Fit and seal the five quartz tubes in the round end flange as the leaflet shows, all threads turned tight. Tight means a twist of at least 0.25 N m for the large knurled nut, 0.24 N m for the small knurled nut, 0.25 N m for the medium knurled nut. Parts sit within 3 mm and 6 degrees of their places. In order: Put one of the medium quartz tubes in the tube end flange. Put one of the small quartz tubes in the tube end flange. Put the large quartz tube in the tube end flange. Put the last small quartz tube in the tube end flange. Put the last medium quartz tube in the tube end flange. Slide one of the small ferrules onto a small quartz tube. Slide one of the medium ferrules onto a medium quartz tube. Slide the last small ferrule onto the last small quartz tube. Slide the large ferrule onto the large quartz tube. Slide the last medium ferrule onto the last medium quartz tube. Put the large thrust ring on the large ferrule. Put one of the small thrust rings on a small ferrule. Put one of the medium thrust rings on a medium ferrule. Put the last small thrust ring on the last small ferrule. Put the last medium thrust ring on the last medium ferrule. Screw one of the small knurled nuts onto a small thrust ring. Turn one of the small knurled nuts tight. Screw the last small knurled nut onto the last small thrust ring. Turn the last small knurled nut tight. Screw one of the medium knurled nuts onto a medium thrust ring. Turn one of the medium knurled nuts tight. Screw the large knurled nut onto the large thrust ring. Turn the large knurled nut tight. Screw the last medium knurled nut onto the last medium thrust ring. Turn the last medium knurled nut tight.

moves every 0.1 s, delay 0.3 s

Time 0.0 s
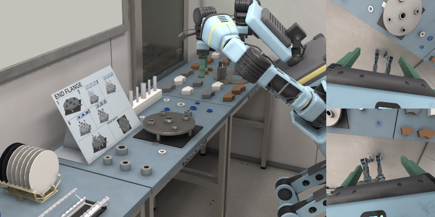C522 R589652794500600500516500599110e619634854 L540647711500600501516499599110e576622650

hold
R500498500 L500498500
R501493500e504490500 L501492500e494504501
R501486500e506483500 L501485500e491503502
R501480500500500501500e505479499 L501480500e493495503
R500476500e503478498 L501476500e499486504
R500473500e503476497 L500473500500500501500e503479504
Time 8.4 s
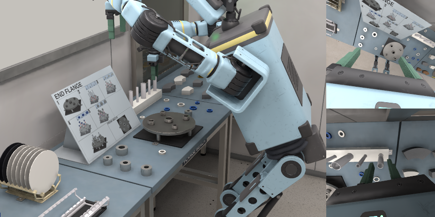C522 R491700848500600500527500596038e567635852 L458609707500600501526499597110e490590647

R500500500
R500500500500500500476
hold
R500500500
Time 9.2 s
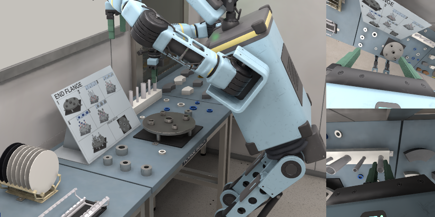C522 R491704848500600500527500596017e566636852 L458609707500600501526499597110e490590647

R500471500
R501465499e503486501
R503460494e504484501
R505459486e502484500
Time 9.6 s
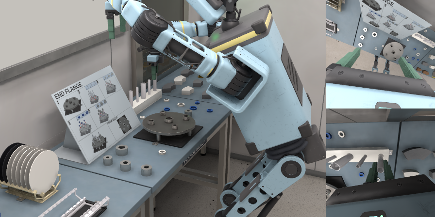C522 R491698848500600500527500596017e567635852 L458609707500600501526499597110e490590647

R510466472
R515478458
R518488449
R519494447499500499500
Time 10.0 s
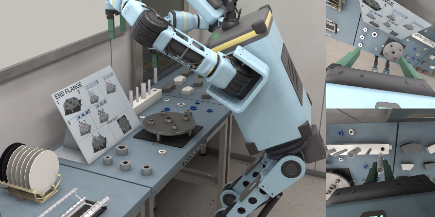C522 R492681844499600500527500596017e568629852 L458608707500600501526499597110e490590647

R519499446
R519502446
R519504445e488495496
R519505446
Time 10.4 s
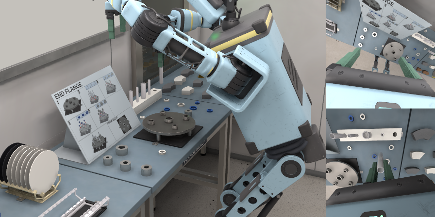C522 R500676822499600500527500596017e570627853 L458609707500600501526499597110e490590647

R519505446
R519505447499500499500
R519505447
R519505446e465494480
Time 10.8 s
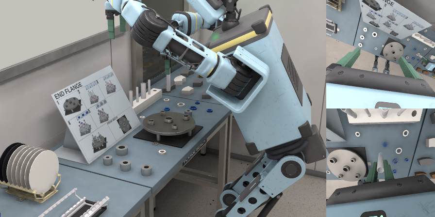C522 R508678798499600500527500596017e565626851 L458609707500600501526499597110e490590647

R519505447e463494477
R519504447e460495471
R518504449500500499500e459495467
R517504452e461495463
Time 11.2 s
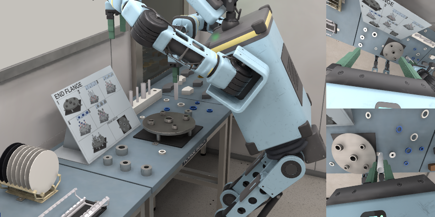C522 R515680775499600500527500596017e552624845 L458609707500600501526499597110e490590647

R513506463
R509506475
R504503488
hold
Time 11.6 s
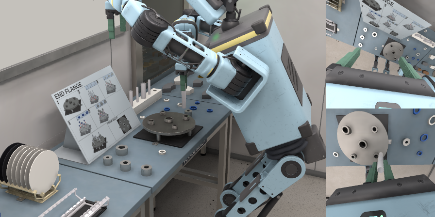C522 R523682753500600500527500596017e535622831 L458609707500600501526499597110e490590647

R500500500
hold
hold
hold
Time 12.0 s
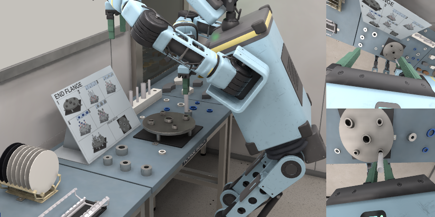C522 R524683749500600500527500596017e529622825 L458609707500600501526499597110e490590647

R499501500
R498503499
R498508499
R499511499
R500511500
R500510500
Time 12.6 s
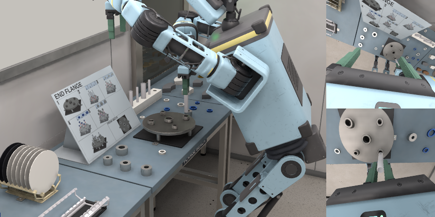C522 R524684749500600500527500596017e529623825 L458609707500600501526499597110e490590647

R500512500
R500516500
R500522500
R500527500e498514498
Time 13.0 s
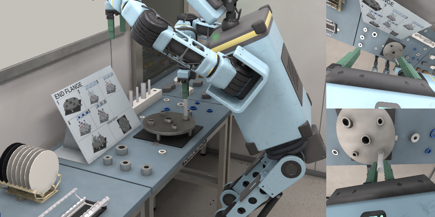C522 R524688748500600500527500596017e528626825 L458609707500600501526499597110e490590647

R500527500
R500523500
R500514500
hold
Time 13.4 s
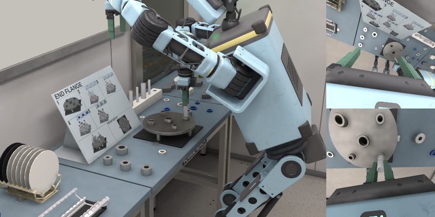C522 R524698749500600500527500596018e528632824 L458609707500600501526499597110e490590647

hold
hold
hold
R500502500500500500515
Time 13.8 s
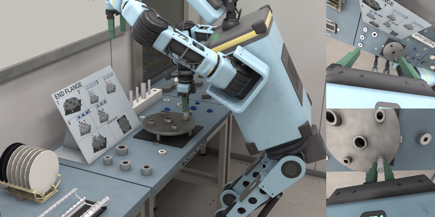C522 R524704749500600500527500596017e527635824 L458609707500600501526499597110e490590647

hold
hold
hold
R500495500
R500486500500499500500
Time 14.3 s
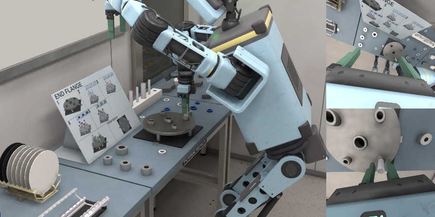C522 R524704749500600500527500596032e527635824 L458609707500600501526499597110e490590647

R500479501500498500500
R499475502500498500500
R495478510500498500500
R488484524500498500500
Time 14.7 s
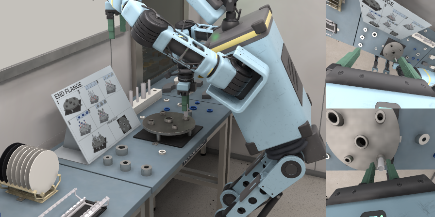C522 R524700749500600500526500597032e527634824 L458609707500600501526499597110e490590647

R482491537500498500500
R479495544500498500500e533496532
R478498547500498500500e534497529
R476500548500498501500e534500526
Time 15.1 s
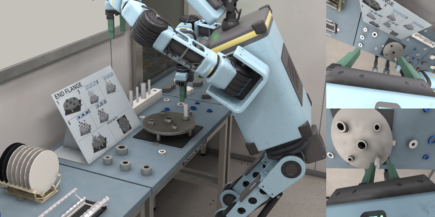C522 R520692756500600500523500597032e532629829 L458609707500600501526499597110e490590647

R476500548500498501500e531501521
R476501549
R476501548500498500500
R476501548
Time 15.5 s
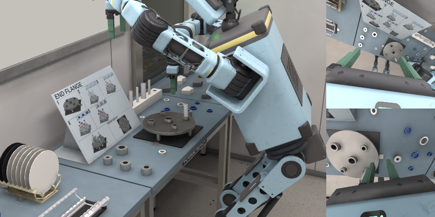C522 R511691777500600500520500598032e547628842 L458609707500600501526499597110e490590647

R477501548501498501500
R477501549501498501500
R477500549501498500500e507500503
R476500548501498500500e505498502
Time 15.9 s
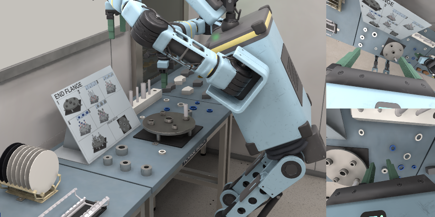C522 R501691798500600499518501598032e557629848 L458609707500600501526499597110e490590647

R476500547500498501500e500500500
R478502546500498501500e497502499
R482502539501498501500e495500498
R486503528
